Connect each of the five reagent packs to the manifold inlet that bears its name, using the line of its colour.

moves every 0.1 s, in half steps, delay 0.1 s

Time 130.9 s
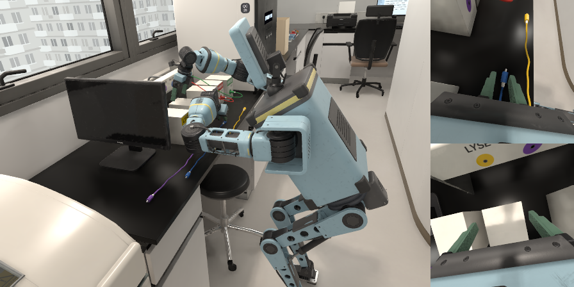C527 R443622630470595512536500593109e526597650 L498654629527575560591500459027e469627522

hold
L504502500
L508504502500502500500
L510504503e502494506
L508506504500502500500
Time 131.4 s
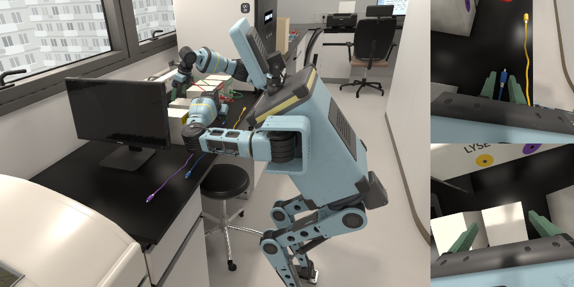C527 R443622630470595512536500593109e526597650 L499654629527575560591500459027e469628522

L508506504500502500500
L506510502500502500500
L502510502
L500512500
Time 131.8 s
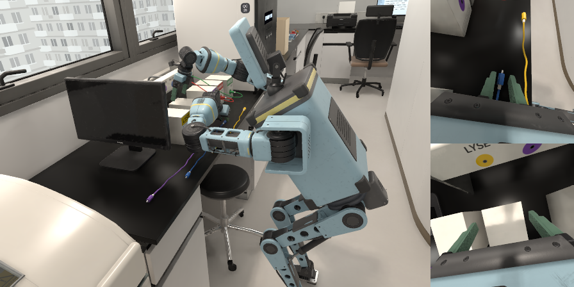C527 R443622630470595512536500593109e526597651 L501655630528575560590500457027e470627523

L500512500
L500512500
L500512500
L500512498
